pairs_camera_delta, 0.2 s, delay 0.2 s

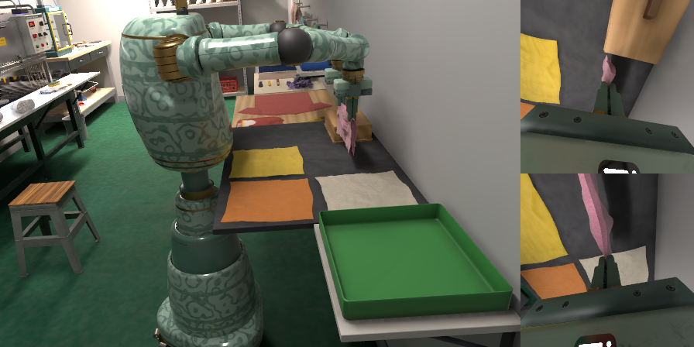R 293 -180 1311, 7 91 42, 100 -6 -2, 2. L 292 -257 1479, 8 91 42, 100 -7 -3, 2. Base. Camera 583, -7 -91 -42

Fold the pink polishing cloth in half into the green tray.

R: position x=+0 y=-13 z=-6 rotation rx=-0.1 ry=-0.1 rz=+0.2 grip=-2 | L: position x=-1 y=-13 z=-5 rotation rx=+0.1 ry=-0.2 rz=+0.2 grip=-2
